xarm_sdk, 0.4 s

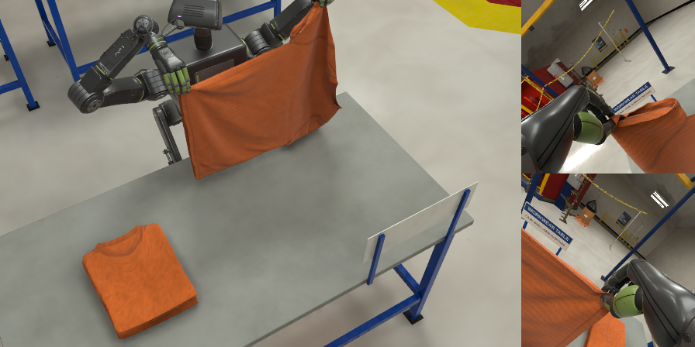R 316 -204 499, 41 4 -91, 91 9 41, 0, tips 16 44 122, 20 57 126, 4 56 125, -12 51 122, -28 53 109. L 315 302 637, 42 -3 -91, -90 8 -42, 0, tips 16 -44 122, 22 -58 125, 4 -55 124, -13 -52 122, -28 -54 109. Base. Camera 1631 -672 1721, -56 31 -77, 50 87 -1
right.set_servo_cartesian([316.0, -204.5, 499.0, 155.6, 0.1, 95.6])
right.set_gripper_position(0)
right.move_thumb(16.5, 43.8, 122.2)
right.move_index(20.4, 57.4, 125.7)
right.move_middle(4.3, 55.9, 125.1)
right.move_ring(-12.5, 51.2, 121.8)
right.move_little(-27.7, 52.9, 109.5)
left.set_servo_cartesian([314.5, 301.5, 636.7, -154.9, 0.3, -95.0])
left.set_gripper_position(0)
left.move_thumb(16.3, -44.0, 122.0)
left.move_index(21.7, -57.6, 125.5)
left.move_middle(3.5, -55.4, 124.1)
left.move_ring(-12.7, -52.0, 121.8)
left.move_little(-27.8, -53.9, 109.4)
base.move(0.0, 0.0, 0.0)

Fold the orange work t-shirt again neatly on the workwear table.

right.set_servo_cartesian([331.7, -204.7, 465.5, 156.3, 0.1, 95.6])
right.move_thumb(17.6, 59.5, 115.0)
right.move_index(19.9, 44.2, 120.6)
right.move_middle(4.0, 51.2, 122.8)
right.move_ring(-12.5, 51.8, 121.8)
right.move_little(-27.5, 53.6, 109.5)
left.set_servo_cartesian([330.4, 301.8, 602.9, -155.0, 0.3, -95.0])
left.move_thumb(17.9, -58.9, 115.6)
left.move_index(20.4, -45.1, 120.7)
left.move_middle(3.9, -52.0, 122.4)
left.move_ring(-12.7, -51.9, 121.8)
left.move_little(-27.7, -53.9, 109.4)
base.move(0.0, 0.1, 0.0)
